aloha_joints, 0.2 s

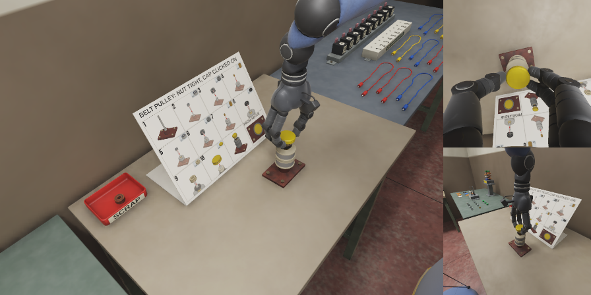R joints 137 45 -122 128 -73 26 98, 591 -245 147, 1 0 -100, 35 94 0, 39, tips 0 -32 176, 15 30 178, -15 30 177. Torso joints 540. Base. Camera 276 385 743, 49 -55 -67, -78 -62 -7
[2.394, 0.788, -2.129, 2.237, -1.282, 0.460, 1.714, 0.26, 0.000, -0.032, 0.176, 0.015, 0.030, 0.178, -0.015, 0.030, 0.177, 0.540, 0.000, 0.000, 0.000]

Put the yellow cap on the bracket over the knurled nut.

[2.387, 0.785, -2.143, 2.240, -1.267, 0.447, 1.718, 0.15, 0.000, -0.001, 0.164, 0.015, 0.007, 0.171, -0.015, 0.006, 0.170, 0.540, 0.000, 0.000, 0.000]
